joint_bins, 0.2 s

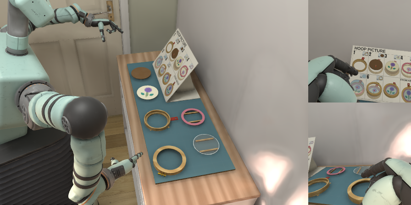R joints 4 129 -80 137 55 95 20, 298 -397 118, 50 68 -54, 86 -47 21, 61, tips 13 -11 103, 13 89 104, 5 37 63. L joints 42 75 -10 128 80 -50 92, 542 165 239, 13 -79 -60, -99 -7 -12, 61, tips 13 11 103, 13 -89 104, 5 -37 63. Torso joints 100. Base. Camera 63 -907 884, 41 61 -68, 84 -55 1

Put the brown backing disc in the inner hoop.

126 102 160 127 129 75 153 191 128 128 128 128 128 128 128 128 128 127 127 127 128 127 128 127 193 128 128 128 128 128 128 128 128 128 129 128 128 128
